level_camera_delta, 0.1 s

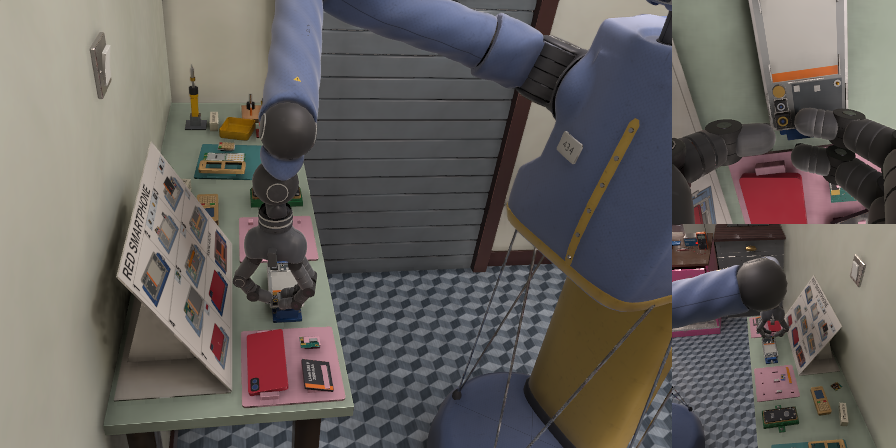R -65 760 841, 1 100 0, 100 -1 -5, 13, tips 0 -18 159, 15 17 160, -15 17 160. Camera 800, 4 56 83, 100 -7 0

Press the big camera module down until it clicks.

R505497503500501498500t500500500i500500500m500500500
